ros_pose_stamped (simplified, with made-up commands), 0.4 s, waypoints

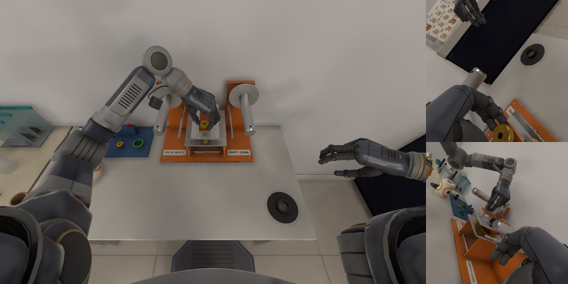R 314 -339 262, 24 41 -88, 44 76 47, 49, tips 15 15 125, 24 79 126, 6 79 125, -10 40 66, -21 39 59. L 484 27 255, 10 -4 -99, 25 97 -2, 27, tips 15 -23 125, 25 -65 126, 6 -65 125, -10 -43 56, -22 -42 51. Base. Head 0 54. Camera 106 -1 672, 58 0 -81, 0 -100 0
right_pose: {position: {x: 0.3139, y: -0.3385, z: 0.2622}, orientation: {x: 0.251, y: 0.937, z: 0.234, w: 0.063}}
right_gripper: {position: 0.0487}
right_thumb: {thumb_x: 0.0148, thumb_y: 0.0150, thumb_z: 0.1246}
right_index: {index_x: 0.0236, index_y: 0.0785, index_z: 0.1256}
right_middle: {middle_x: 0.0063, middle_y: 0.0789, middle_z: 0.1252}
right_ring: {ring_x: -0.0099, ring_y: 0.0399, ring_z: 0.0658}
right_little: {little_x: -0.0210, little_y: 0.0392, little_z: 0.0594}
left_pose: {position: {x: 0.4837, y: 0.0271, z: 0.2554}, orientation: {x: 0.123, y: 0.991, z: -0.014, w: 0.051}}
left_gripper: {position: 0.0265}
left_thumb: {thumb_x: 0.0149, thumb_y: -0.0235, thumb_z: 0.1246}
left_index: {index_x: 0.0249, index_y: -0.0648, index_z: 0.1262}
left_middle: {middle_x: 0.0063, middle_y: -0.0651, middle_z: 0.1250}
left_ring: {ring_x: -0.0105, ring_y: -0.0427, ring_z: 0.0562}
left_little: {little_x: -0.0219, little_y: -0.0417, little_z: 0.0511}
base: {forward: 0.0000, left: 0.0000, turn_left: 0.000}
head: {pan: 0.000, tilt: 0.949}

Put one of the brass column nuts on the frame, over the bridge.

right_pose: {position: {x: 0.3139, y: -0.3384, z: 0.2623}, orientation: {x: 0.251, y: 0.937, z: 0.234, w: 0.063}}
right_gripper: {position: 0.0488}
right_thumb: {thumb_x: 0.0148, thumb_y: 0.0144, thumb_z: 0.1247}
right_index: {index_x: 0.0241, index_y: 0.0781, index_z: 0.1256}
right_middle: {middle_x: 0.0063, middle_y: 0.0792, middle_z: 0.1259}
right_ring: {ring_x: -0.0100, ring_y: 0.0399, ring_z: 0.0660}
right_little: {little_x: -0.0207, little_y: 0.0392, little_z: 0.0594}
left_pose: {position: {x: 0.4837, y: 0.0272, z: 0.2529}, orientation: {x: 0.042, y: 0.994, z: -0.022, w: 0.101}}
left_gripper: {position: 0.0357}
left_thumb: {thumb_x: 0.0159, thumb_y: -0.0200, thumb_z: 0.1245}
left_index: {index_x: 0.0242, index_y: -0.0713, index_z: 0.1260}
left_middle: {middle_x: 0.0064, middle_y: -0.0697, middle_z: 0.1249}
left_ring: {ring_x: -0.0106, ring_y: -0.0424, ring_z: 0.0571}
left_little: {little_x: -0.0212, little_y: -0.0409, little_z: 0.0513}
base: {forward: -0.0001, left: 0.0000, turn_left: 0.000}
